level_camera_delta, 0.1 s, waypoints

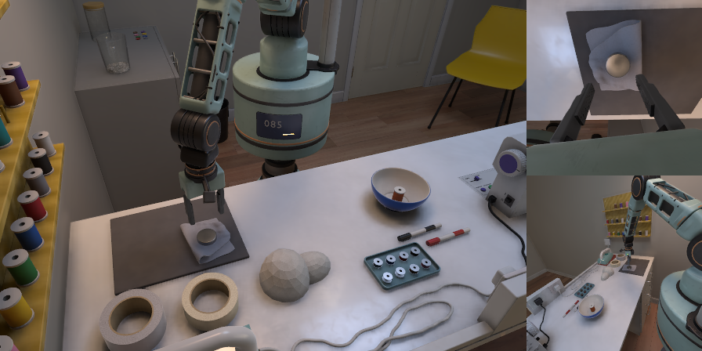R -131 606 629, 0 100 0, -86 0 -50, 63. Camera 684, 0 61 79, 100 0 0

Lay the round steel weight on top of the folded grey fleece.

R510450530500500501517
